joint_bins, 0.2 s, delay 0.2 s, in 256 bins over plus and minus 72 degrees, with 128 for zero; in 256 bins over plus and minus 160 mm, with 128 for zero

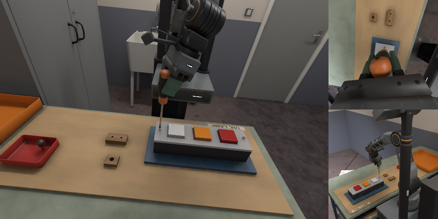R joints -6 9 113 -27 56 91, 468 -29 244, 12 -36 -92, -94 -34 1, 33. Torso joints 559. Base. Camera 880 -28 461, -81 0 -58, -7 99 8

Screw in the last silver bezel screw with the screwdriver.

131 120 134 137 116 85 0 128 128 128 128
